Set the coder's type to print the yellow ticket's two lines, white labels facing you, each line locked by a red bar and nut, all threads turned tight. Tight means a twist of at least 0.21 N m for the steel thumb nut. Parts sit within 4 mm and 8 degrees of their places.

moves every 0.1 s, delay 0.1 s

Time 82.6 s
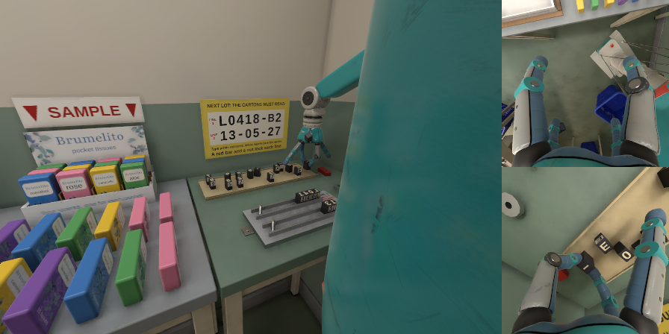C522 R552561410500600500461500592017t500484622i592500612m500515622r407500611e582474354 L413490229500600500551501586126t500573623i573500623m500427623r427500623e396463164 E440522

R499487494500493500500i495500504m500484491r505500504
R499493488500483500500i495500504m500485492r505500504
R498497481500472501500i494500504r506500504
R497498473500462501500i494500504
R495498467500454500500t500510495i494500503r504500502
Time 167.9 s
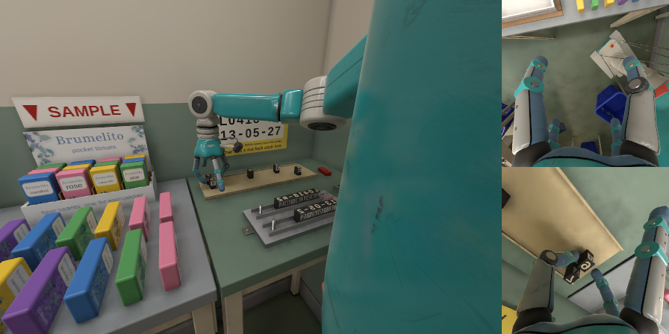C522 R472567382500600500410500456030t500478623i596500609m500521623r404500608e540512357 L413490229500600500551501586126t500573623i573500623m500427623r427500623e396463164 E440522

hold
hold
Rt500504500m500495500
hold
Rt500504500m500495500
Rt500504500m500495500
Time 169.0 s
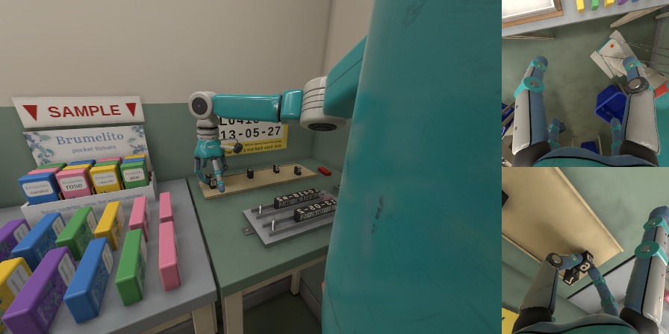C522 R472567382500600500410500456013t500486622i596500609m500512622r404500609e540512357 L413490229500600500551501586126t500573623i573500623m500427623r427500623e396463164 E440522

Rt500513493i497500502m500481489r503500503
R500498500t500516490i495500504m500475483r504500503
R500496500t500514492i494500504m500479486r504500503
R502496498i495500504m500480488r505500504
R503496494t500513493i494500504m500482489r506500504
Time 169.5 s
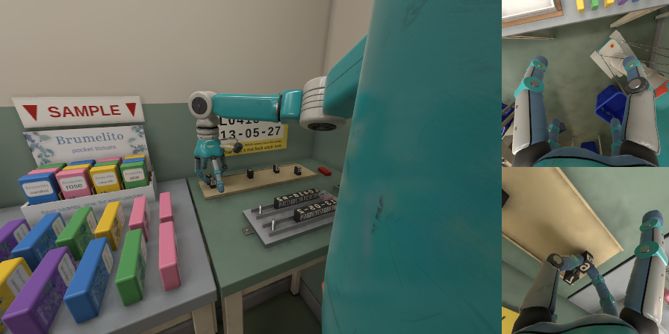C522 R472567382500600500410500456010t500487622i590500614m500511622r411500614e540512357 L413490229500600500551501586126t500573623i573500623m500427623r427500623e396463164 E440522

R505498491t500512493i494500504
R506499489i494500504m500483490
R505500491t500511494i494500503r504500502
R502501495i494500503r504500502
R501502498m500484490r504500502
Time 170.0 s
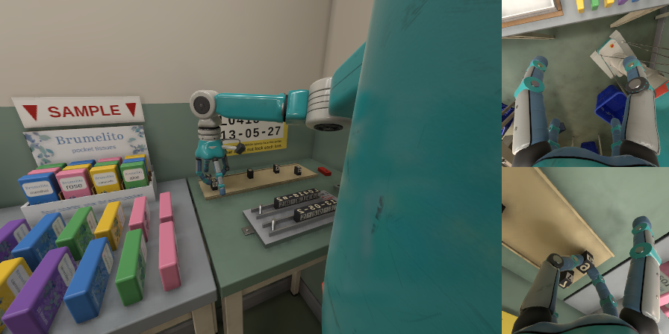C522 R474567378500600500410500456011t500487622i581500619m500511622r418500619e543512357 L413490229500600500551501586126t500573623i573500623m500427623r427500623e396463164 E440522

Ri495500502m500484491r505500502
hold
Rr504500502
hold
Rt500505498m500492496r501500500
Rt500499500i501500500m500499500r499500499
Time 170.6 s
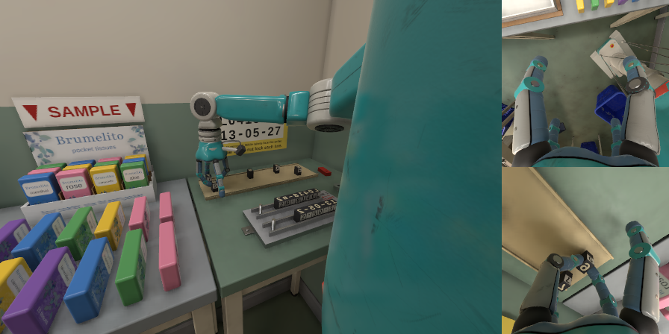C522 R474567378500600500410500456012t500487622i575500622m500512622r424500622e543513357 L413490229500600500551501586126t500573623i573500623m500427623r427500623e396463164 E440522

Rt500499500m500501500
Rt500498500m500503500
Rt500497500m500504500
Rt500494500i505500497m500507500r494500497
Rt500495500i512500493r488500494
Ri513500492r489500493
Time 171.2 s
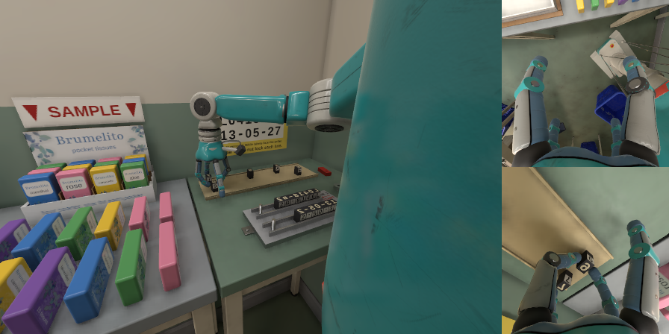C522 R474567378500600500410500456024t500480623i581500619m500518622r418500618e543513357 L413490229500600500551501586126t500573623i573500623m500427623r427500623e396463164 E440522

Ri513500491m500503501r488500492
Rr492500493
R500494500i506500495r493500495
R500487500i504500497
R500484500500502500500r497500497
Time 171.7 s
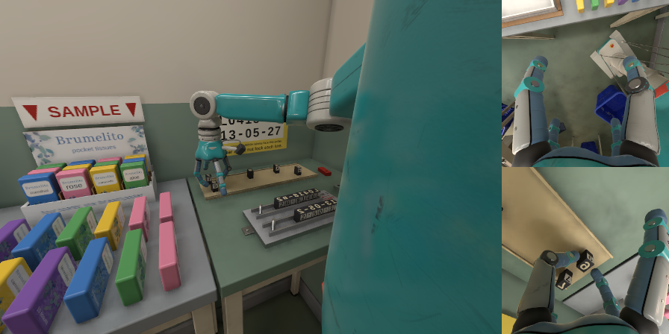C522 R474565378500600500410500456028t500479623i594500610m500521623r406500611e543512357 L413490229500600500551501586126t500573623i573500623m500427623r427500623e396463164 E440522

R500488501500506500500i502500499
R499493503500514500500
R498496506500523500500r498500498
R496498508500532500500
R495499509500539500500
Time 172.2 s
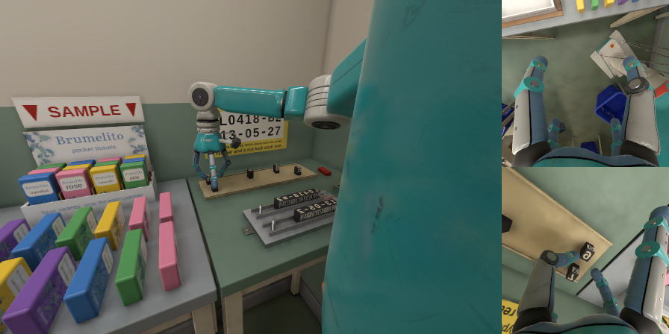C522 R473562380500600500401500488028t500479623i597500608m500521623r406500611e541512357 L413490229500600500551501586126t500573623i573500623m500427623r427500623e396463164 E440522

R494499510500543499500
R494498511500544499500
R494498511500544500500
R495499510500544500500
R496499510500541500500
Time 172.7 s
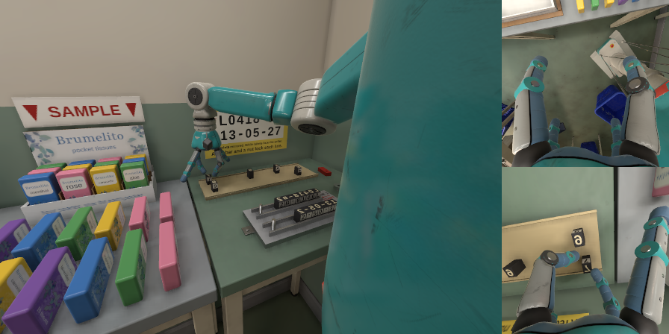C522 R469562386500600500424500565028t500479623i596500608m500521623r406500611e535514356 L413490229500600500551501586126t500573623i573500623m500427623r427500623e396463164 E440522

R496499508500536500500
R496498507501527500500
R498499504501517500500
R500498502500509500500
R501498500500504500500
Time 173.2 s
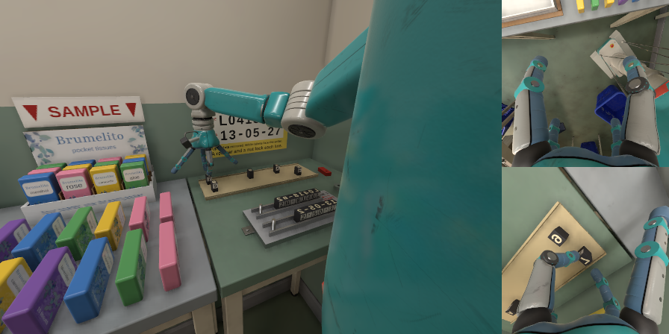C522 R468562390500600500459500591028t500479623i596500608m500521623r406500611e531515355 L413490229500600500551501586126t500573623i573500623m500427623r427500623e396463164 E440522

hold
hold
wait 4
R501502500
R502505501
R502508500
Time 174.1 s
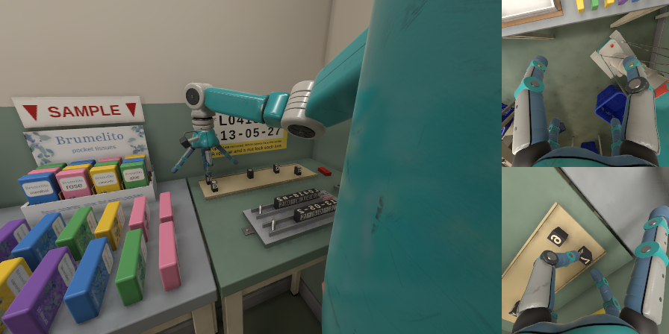C522 R468563390500600500460500592028t500479623i596500608m500521623r406500611e531515355 L413490229500600500551501586126t500573623i573500623m500427623r427500623e396463164 E440522

R501509500
R501508500
R501506499
hold
hold
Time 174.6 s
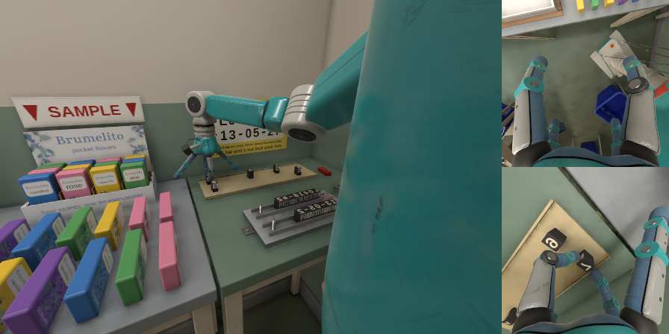C522 R468568390500600500460500592028t500479623i596500608m500521623r406500611e531517354 L413490229500600500551501586126t500573623i573500623m500427623r427500623e396463164 E440522

R500498500
hold
Rt500503501m500495500
Rt500504501
hold
Rt500507497i499500501m500490495r499500499
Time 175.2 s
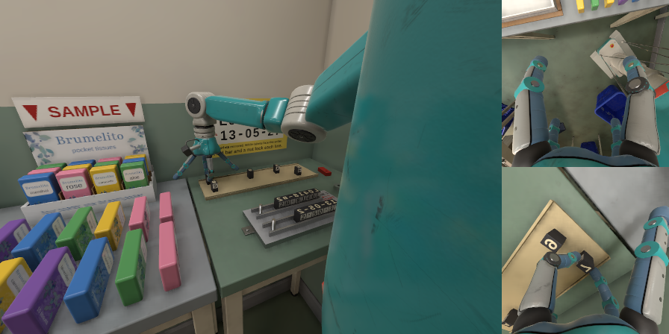C522 R468567390500600500460500592021t500483624i596500608m500517624r406500611e531517354 L413490229500600500551501586126t500573623i573500623m500427623r427500623e396463164 E440522

R501497500t500501500i499500500m500499500r498500498
R501492500t500501500
R501485500i501500499r498500498
R501480499i503500497
R501479498i503500497
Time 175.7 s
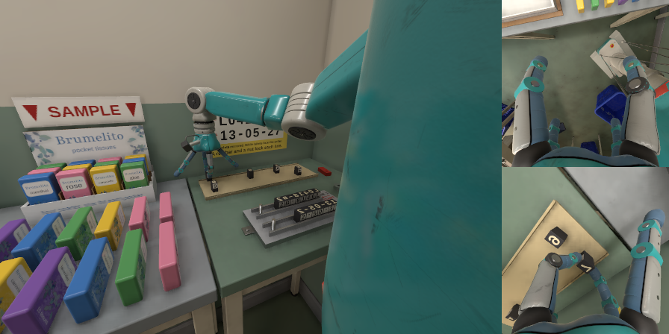C522 R468562390500600500460500592021t500483624i594500611m500517624r407500612e531515355 L413490229500600500551501586126t500573623i573500623m500427623r427500623e396463164 E440522

R505484496i503500497m500498499r498500498
R510490491t500502499
R520495483
R528497475m500498499r498500498
R537499467e549500501
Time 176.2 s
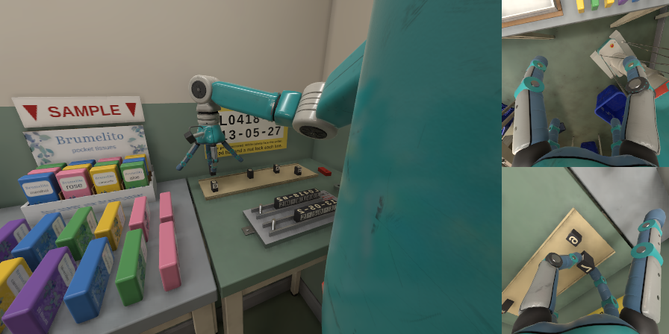C522 R476558383500600501460499592020t500484623i593500611m500517624r409500613e542516355 L413490229500600500551501586126t500573623i573500623m500427623r427500623e396463164 E440522

R543499462r498500498e555494500
R545499459e554495496
R545499458m500497499e551498491
R545499459r496500497e549496488
R545499460
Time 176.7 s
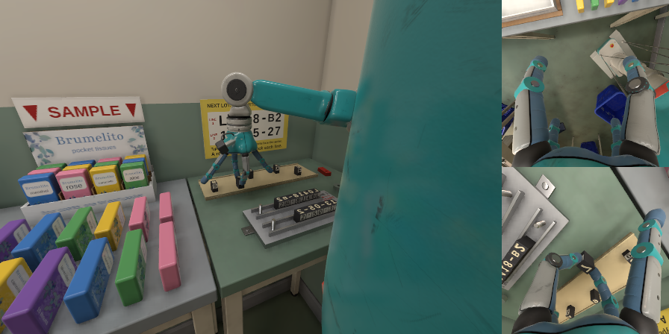C522 R499558361500600501460499591020t500484623i594500611m500517623r410500614e570514352 L413490229500600500551501586126t500573623i573500623m500427623r427500623e396463164 E440522

R545499459t500502499
R544499460r497500497
R539499465m500497498r497500497
R532499471r497500497
R522499480
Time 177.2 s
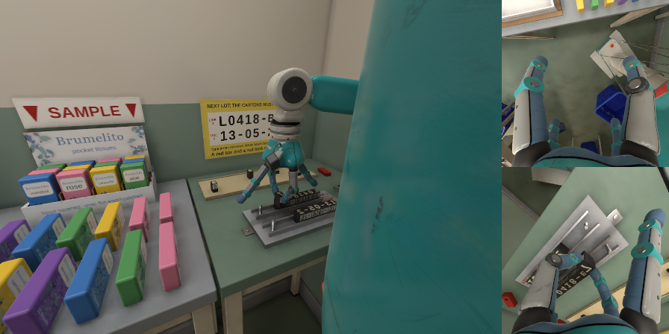C522 R521553340500600500459500591019t500484623i594500611m500516623r407500612e594503341 L414485228500600500551501586126t500573623i573500623m500427623r427500623e397458163 E440522

R513499488m500497499
R506499495
hold
Rm500496499
hold
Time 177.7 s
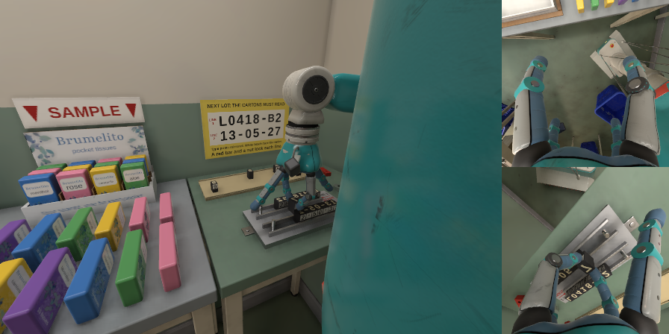C522 R525553337500600500459500591019t500484623i594500611m500516623r407500611e597503339 L414485228500600500551501586126t500573623i573500623m500427623r427500623e397458163 E440522

Ri505500495r495500495
hold
Ri505500495r495500495
Ri505500495r495500495
Ri505500495r495500495
Ri505500495r495500495
Ri505500495r495500495
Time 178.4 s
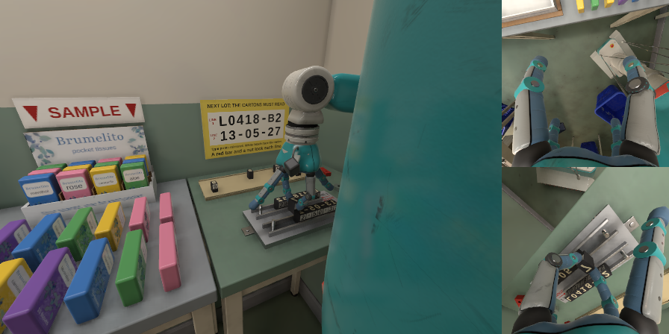C522 R525553337500600500459500591019t500484623i597500608m500516623r404500609e597503339 L414485228500600500551501586126t500573623i573500623m500427623r427500623e397458163 E440522

hold
hold
hold
R500501499
R500504499
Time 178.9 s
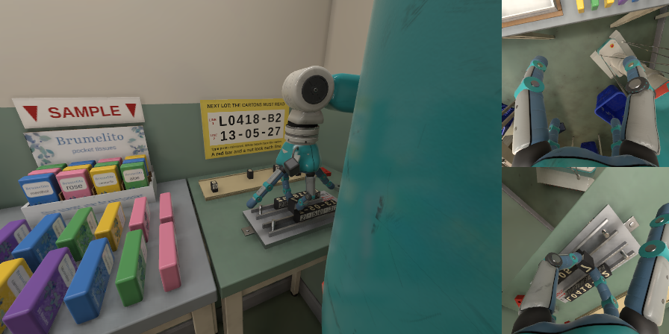C522 R525553337500600500459500591019t500484623i601500604m500516623r402500607e597503339 L414485228500600500551501586126t500573623i573500623m500427623r427500623e397458163 E440522

R500508499
R501512500
R501513500
R501513500
R501509500
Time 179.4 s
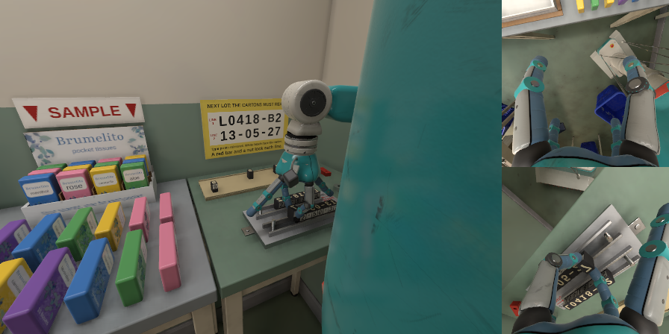C522 R525559337500600500459500591019t500484623i601500604m500516623r402500607e597506337 L414485228500600500551501586126t500573623i573500623m500427623r427500623e397458163 E440522

R502505501
R502503500
hold
R501500500
hold
hold
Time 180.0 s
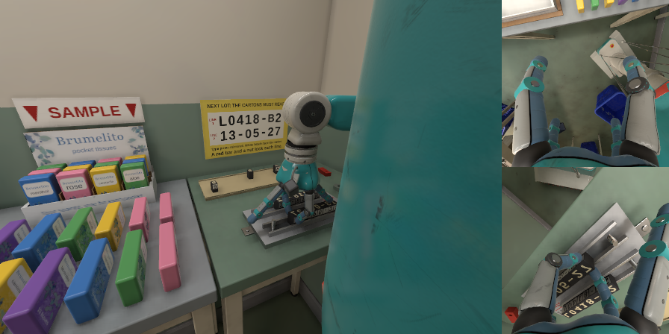C522 R525562337500600500459500591019t500484623i601500604m500516623r402500607e598506337 L414485228500600500551501586126t500573623i573500623m500427623r427500623e397458163 E440522

Ri499500501m500497499
Rt500501500m500499500r499500499
Rt500499500i500500499m500501500r499500500
Rt500498500i501500499m500502500
Rt500496500m500504500
Rt500496500m500504500
Ri500500499r500500501
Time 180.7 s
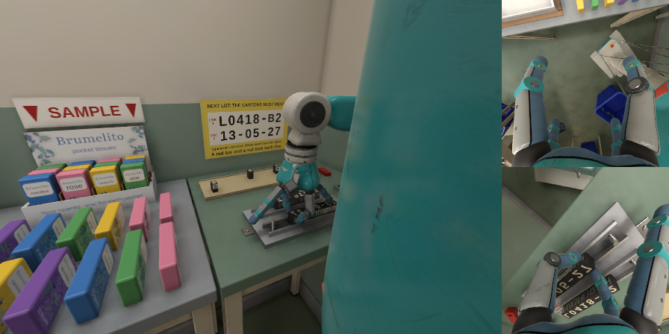C522 R526562337500600500459500591025t500481623i600500605m500519623r402500607e598506337 L414485228500600500551501586126t500573623i573500623m500427623r427500623e397458163 E440522

Ri498500502r501500502
R500498500i497500503
R500494500
R500489499i498500502
R501486499
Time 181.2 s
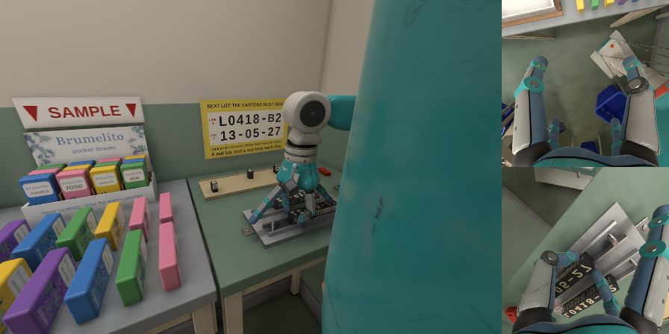C522 R525560337500600500459500591029t500479623i598500607m500521623r403500608e598505337 L414485228500600500551501586126t500573623i573500623m500427623r427500623e397458163 E440522

R501485500i499500501
R500488500
R500492500
hold
hold
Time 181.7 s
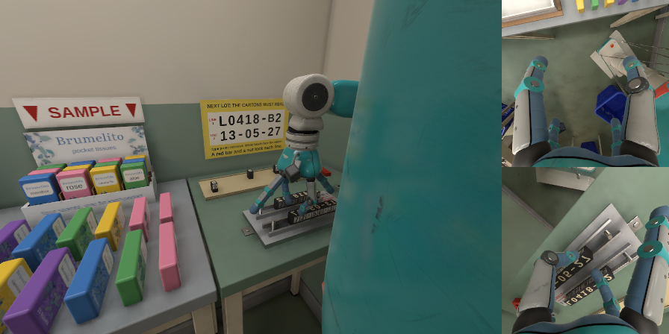C522 R525555337500600500459500591029t500479623i597500608m500521623r403500608e598503338 L414485228500600500551501586126t500573623i573500623m500427623r427500623e397458163 E440522

hold
Rt500497501i499500501m500503501r501500501
Rt500485504i493500506m500515504r507500506
Rt500470504i485500511m500533504r515500511
Rt500456500i480500513m500544500r520500513
Rt500466497i482500510m500538496r518500510
Rt500478495
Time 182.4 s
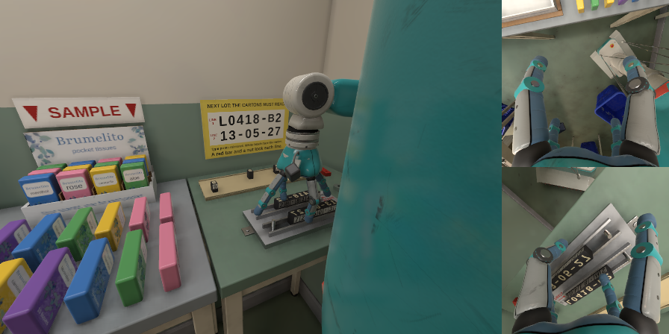C522 R525555337500600500459500591102t500442628i581500620m500557628r419500619e598503338 L414485228500600500551501586126t500573623i573500623m500427623r427500623e397458163 E440522

hold
hold
hold
R505498502t500505500i494500500m500496499r506500500
R512498504t500513500i488500500m500488500r512500500
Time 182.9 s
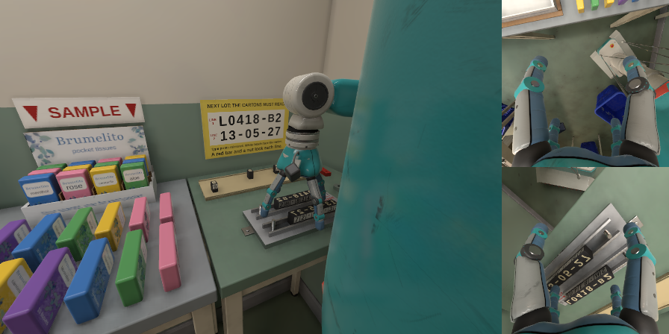C522 R526555337500600500459500591126t500428623i573500623m500572624r427500623e599503338 L414485228500600500551501586126t500573623i573500623m500427623r427500623e397458163 E440522

R522499508i489500500r512500500
R532499513501501500500t500509499i489500499m500490499r511500499
R541499517t500506500i489500500m500490500r511500500
R547499519t500505500i489500500m500489500r511500500
R550499521500501500500t500505500i488500500m500488500r512500500
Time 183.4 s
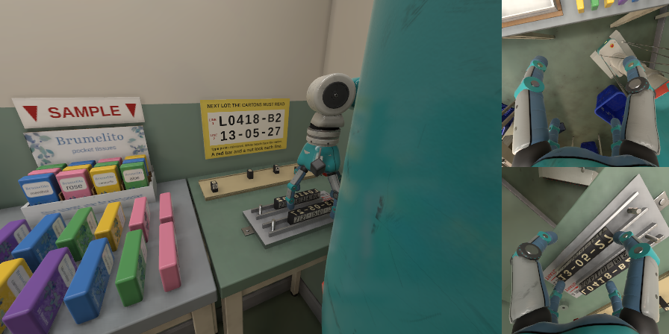C522 R541555344500600500460500592099t500443623i555500623m500555623r445500623e614496324 L414485228500600500551501586126t500573623i573500623m500427623r427500623e397458163 E440522

R550499521t500505500i488500500m500489500r512500500e523503460
R550499521t500507500i488500500m500489500r512500500e517512461
R550499521t500508500i488500500m500488500r512500500e511516465
R550499521500501499500t500509500i488500500m500488500r512500500e506517471
R549501520t500509500i495500500m500493500r505500500e503514478
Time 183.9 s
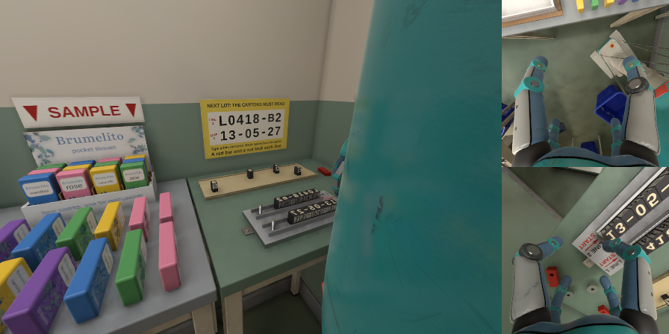C522 R568560357499600500461500592072t500453623i538500623m500539624r463500623e621507306 L413490229500600500551501586126t500573623i573500623m500427623r427500623e396463164 E440522

R543506518t500512500i494500500m500494500r505500500e502507486
R535510514t500512500m500496500r503500500
R524510510t500503499i492500498m500492498r508500498
R515507506501501500500t500512496i479500493m500479493r521500493
R507503503t500504499i495500499m500495499r505500499
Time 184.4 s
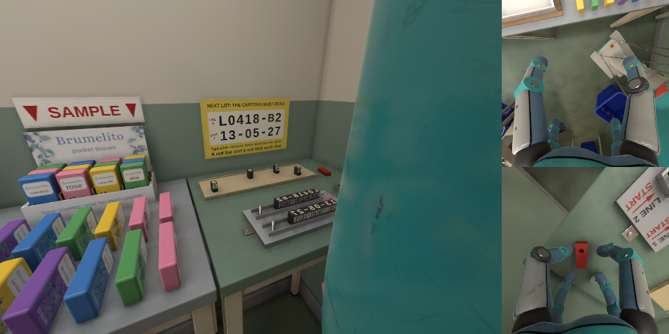C522 R587564365500600500462500592048t500467623i528500622m500528623r472500622e622509301 L413490229499600500551501586126t500573623i573500623m500427623r427500623e396463164 E440522

Rt500512497i489500496m500489496r511500496
Rt500497502i511500503m500511503r489500503
Rr490500503
hold
hold
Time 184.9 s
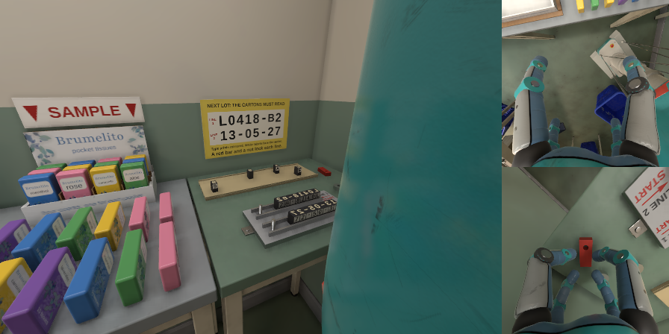C522 R588565365500600500463500593043t500471623i527500622m500527622r473500622e622509301 L413490229499600500551501586126t500573623i573500623m500427623r427500623e396463164 E440522

hold
hold
hold
R500505499
R499510499
R500513499
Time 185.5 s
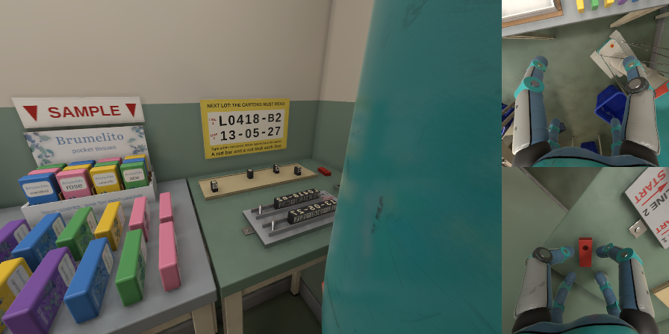C522 R588566365500600501463500593047t500470623i530500623m500530623r470500623e621510301 L413490229499600500551501586126t500573623i573500623m500427623r427500623e396463164 E440522

R501514500
R500512500
R500507500
hold
hold
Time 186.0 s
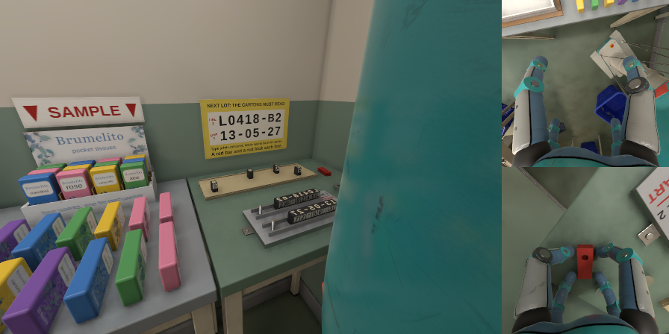C522 R588572365500600500463500593047t500470623i530500623m500530623r470500623e621512300 L413490229499600500551501586126t500573623i573500623m500427623r427500623e396463164 E440522

R500499500
hold
Rt500504500i497500500m500496500r504500500
Rt500505500i496500500r505500500
Rt500505500m500496500r505500500
Rt500504500i496500500m500496500r504500500
Rt500507498i491500497m500490497r510500497
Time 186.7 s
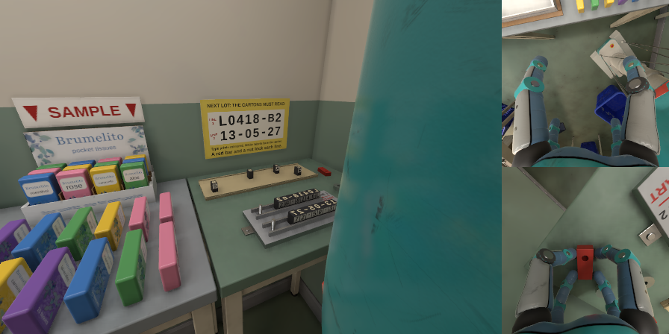C522 R588572365500600501463500593037t500475623i526500623m500526623r475500623e620512301 L413490229499600500551501586126t500573623i573500623m500427623r427500623e396463164 E440522

Rt500501500i498500500m500498500r501500500
Rt500505498i493500498m500493498r508500497
Rt500511496i485500494m500485494r516500493
R500497500t500512494i483500492m500483492r518500491
R500490499t500509496i488500495m500487494r513500494
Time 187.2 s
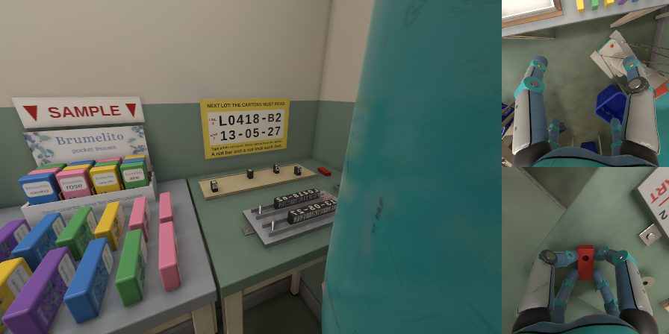C522 R588572365500600501463500593030t500479622i522500622m500522622r479500622e621512301 L413490229499600500551501586126t500573623i573500623m500427623r427500623e396463164 E440522

R500482499t500505498i492500497m500491497r509500497
R495476498500502500500t500504499i494500498m500493498r507500498
R487474497500504500500t500504499m500494498r507500498
R475479494499507500500t500503499i496500499m500495498r506500498
R462485492499510500500t500502499i497500499m500496498r504500498
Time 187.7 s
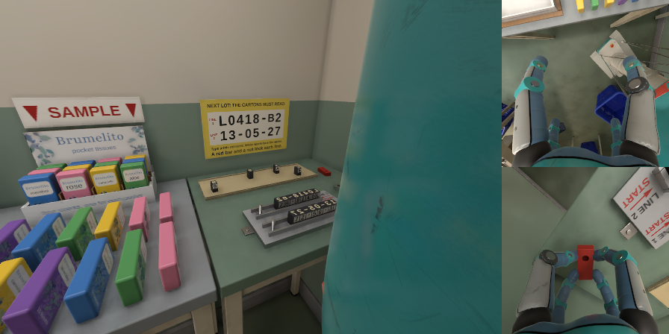C522 R582561364500600500468500595031t500478623i522500622m500522622r478500623e621509303 L413490229499600500551501586126t500573623i573500623m500427623r427500623e396463164 E440522

R450492490500513500500t500501499i499500499m500498499r503500499
R443497487500516500500i499500500m500499500r502500500
R439499486500517500500i498500499m500498499r503500499e481508534
R439499487500517500500t500505498i493500498m500493497r507500497e478501540
R439499487499517501500t500506498i492500497m500491496r509500496e474496544
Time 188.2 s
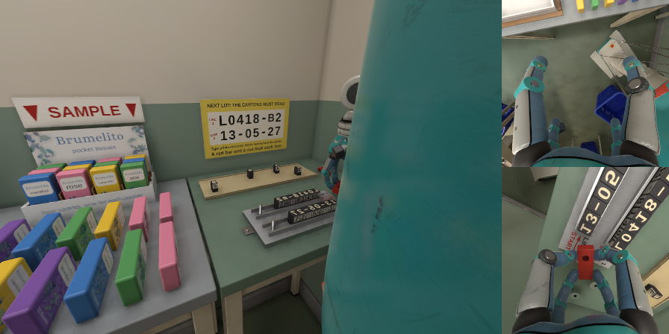C522 R551560357501600501496499600032t500478622i523500622m500523622r478500623e612513319 L413490229499600500551501586126t500573623i573500623m500427623r427500623e396463164 E440522

R439499486499517501500t500506498i491500497m500491497r510500496e467499545
R439499486500518500500m500491497e461498547
R440498487500517501500e455503542
R447500488500515501500i493500497m500492497r508500497e457501535
R457502490500513501500t500504498m500493497r507500497e461505525
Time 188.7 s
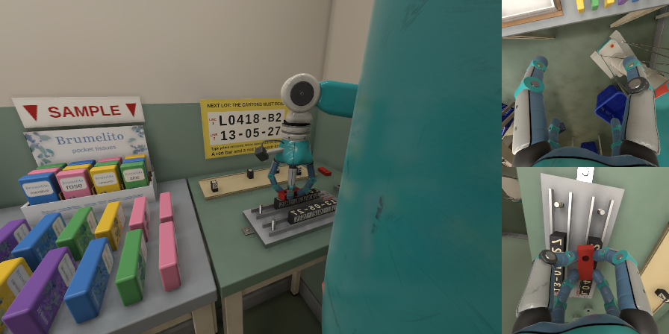C522 R519560350501600501527499596031t500478622i522500622m500522622r479500622e590513342 L413490229499600500551501586126t500573623i573500623m500427623r427500623e396463164 E440522

R471502493499509501500t500504499i494500498m500493498
R483501496499505501500m500494498r506500498
R492500498m500493498r507500498
hold
Rt500503499i495500498m500495498r506500498
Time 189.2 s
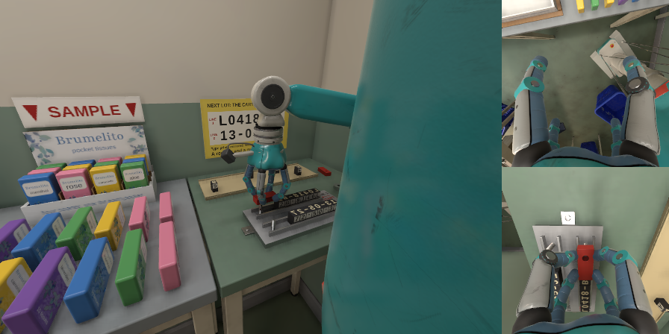C522 R510561348500600500536500593031t500478623i522500622m500522622r478500623e581516346 L413490229499600500551501586126t500573623i573500623m500427623r427500623e396463164 E440522

Rt500502499i497500499m500497499r504500499
Rt500500499i499500500m500499500r502500500
Ri500499500m500499500r501500500
Rt500501500r502500499
Rt500504499i495500498m500494497r506500497
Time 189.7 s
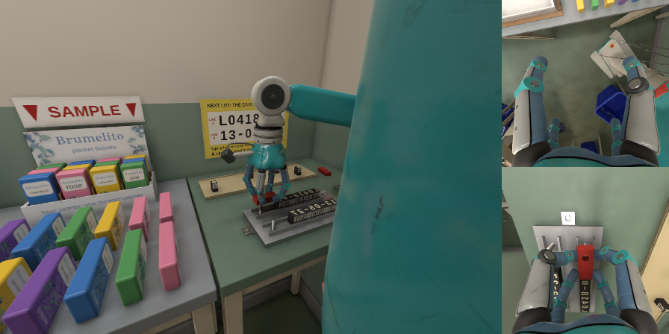C522 R510561348500600500535500594033t500477622i524500622m500523623r478500623e582516346 L413490229500600500551501586126t500573623i573500623m500427623r427500623e396463164 E440522

Rt500506498i491500497m500491496r509500496
Ri492500497
Rt500504499i493500498m500493498r507500498
Ri494500498m500494498r506500498
R501501500500501500500i495500498
R502502500500502500500t500503499i496500498m500495498r505500498
